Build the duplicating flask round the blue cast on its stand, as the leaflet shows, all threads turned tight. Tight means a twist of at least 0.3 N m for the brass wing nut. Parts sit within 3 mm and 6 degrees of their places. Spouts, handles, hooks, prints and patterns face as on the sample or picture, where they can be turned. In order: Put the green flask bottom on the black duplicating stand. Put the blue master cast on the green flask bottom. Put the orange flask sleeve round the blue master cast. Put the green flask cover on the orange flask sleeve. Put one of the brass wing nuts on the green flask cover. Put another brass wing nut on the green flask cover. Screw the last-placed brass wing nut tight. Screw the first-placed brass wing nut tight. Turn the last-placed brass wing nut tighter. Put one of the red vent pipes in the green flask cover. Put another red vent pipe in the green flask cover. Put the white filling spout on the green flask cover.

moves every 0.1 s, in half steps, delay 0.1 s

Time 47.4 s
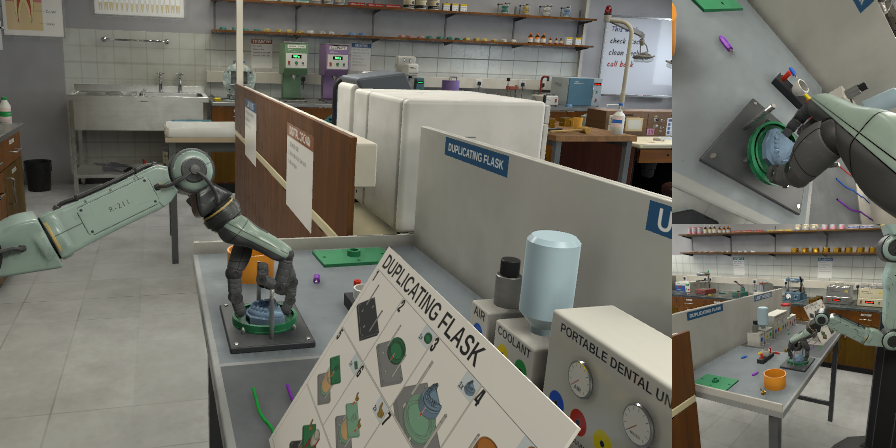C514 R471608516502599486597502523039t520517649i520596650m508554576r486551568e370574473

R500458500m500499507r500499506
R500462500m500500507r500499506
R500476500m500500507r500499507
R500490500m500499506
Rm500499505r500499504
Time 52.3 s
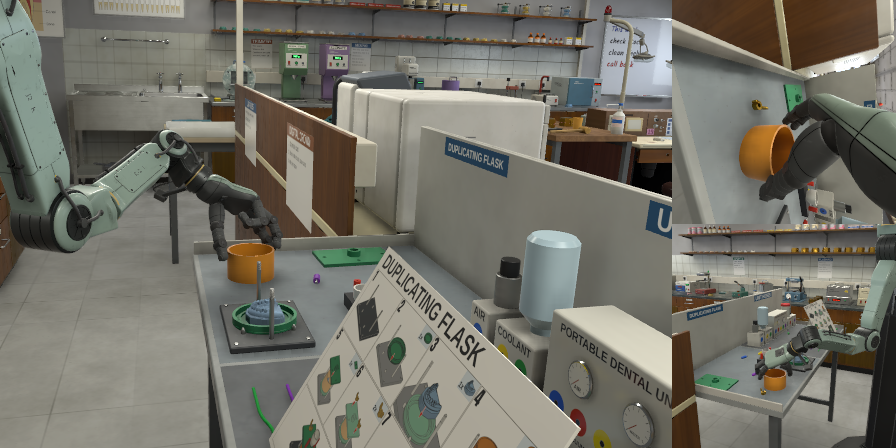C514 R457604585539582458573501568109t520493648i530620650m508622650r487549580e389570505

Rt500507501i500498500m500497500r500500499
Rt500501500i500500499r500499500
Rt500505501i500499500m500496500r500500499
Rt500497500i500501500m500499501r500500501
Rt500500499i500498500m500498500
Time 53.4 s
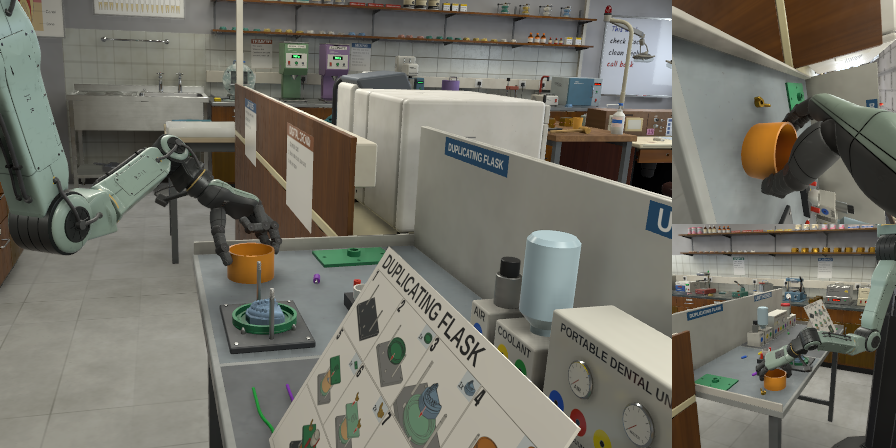C514 R458606584539582458573500568094t520499648i530612650m508612650r487548580e389570504

Rt501529500i499487501m500487499
Ri499485501m500485499r500500496
hold
Rr500500497
Rt501528499r500501497
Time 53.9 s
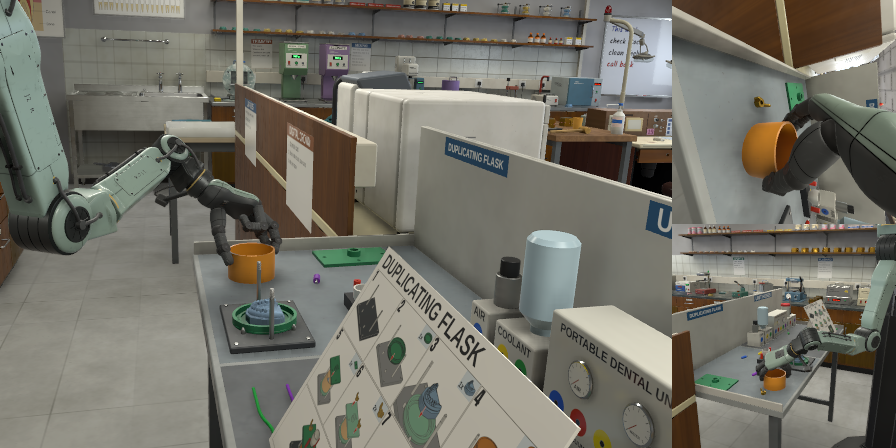C514 R458606584539582458573500568091t520502649i531612650m508612650r487549574e389570504

hold
R501496498r500501497
R502474494
R504446485500502500500r500501497
R505424471500504500500
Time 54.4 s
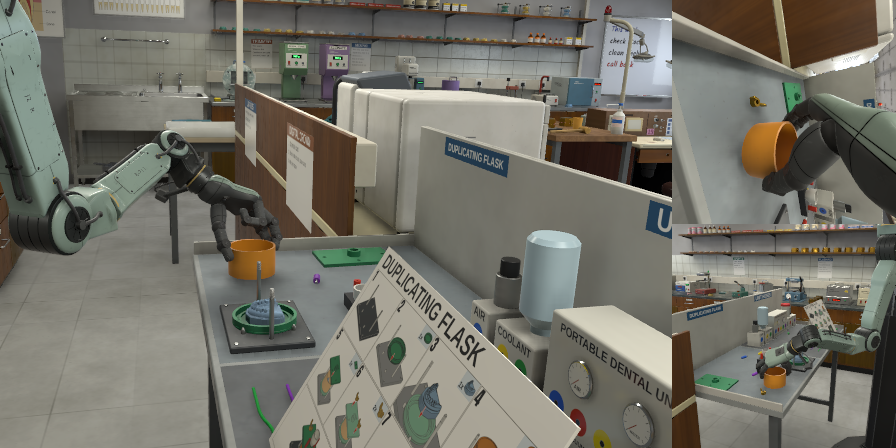C514 R458602583539582458573500568091t520502649i531612650m508612650r486550570e389570504

R509414456500506500500
R511412447500508500500r500501499
R512416443500510500500
R515426433497510500500
R518440422497512500500
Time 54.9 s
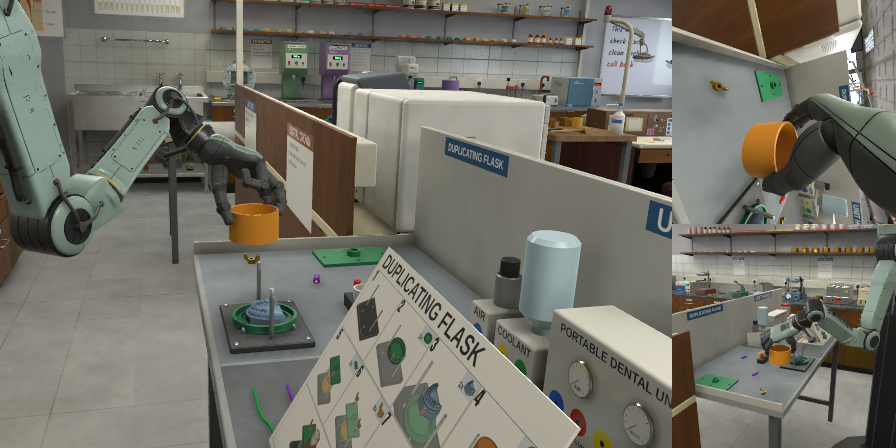C514 R460579570536583457577499563091t520502649i531612650m508612650r486551568e390571503

R520458411497514500500
R520474404497514500500
R523488401498514499500
R524498399498516499500
R523504398497516500500
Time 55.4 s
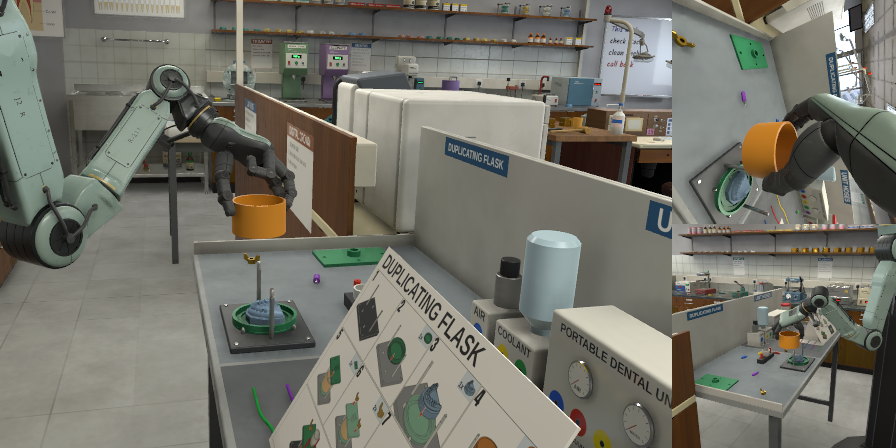C514 R466571544530583452585500553091t520502649i531612650m508612650r486551568e390572495

R522510402497516500500
R519528408498514499500
R518550420498512499500
R511570445
R506580469498504499500
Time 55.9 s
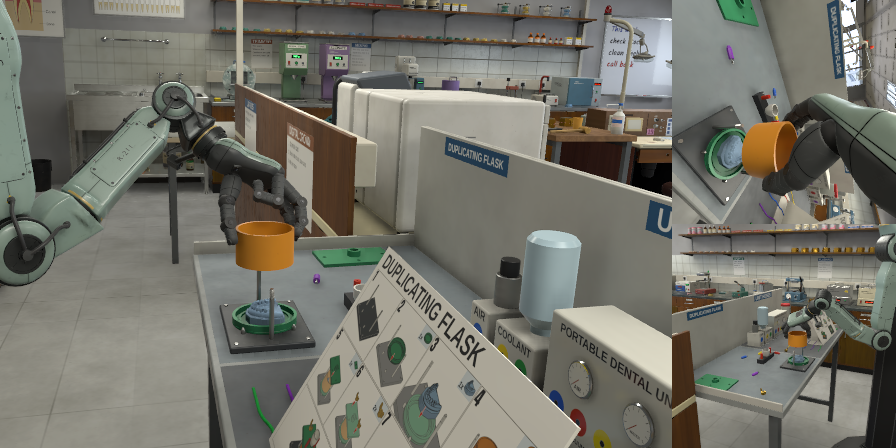C514 R471579520524582449591500542091t520502649i531612650m508612650r486551568e383574481

R502570488
R500548500
R499524502500500500500
hold
R500500500
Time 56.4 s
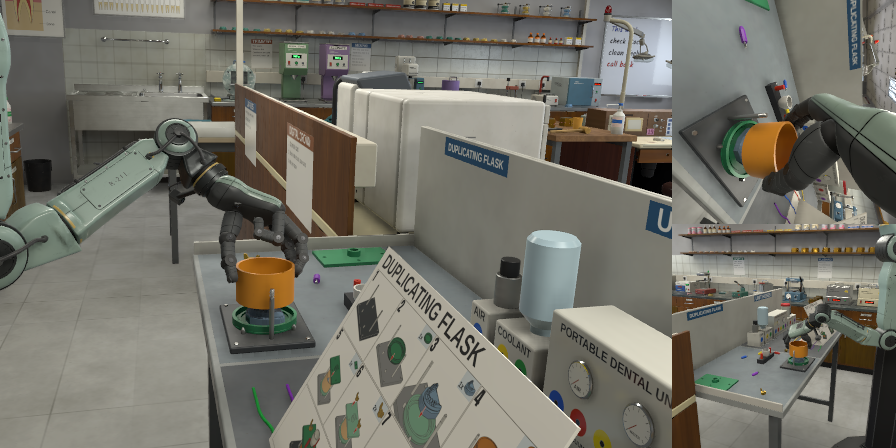C514 R471592517523582448591501541091t520502649i531612650m508612650r486551568e376574474

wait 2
R500510500503500502500
R501520498506500502500
R501522498506500502500
R500518497506500502500
R500514497506500502500
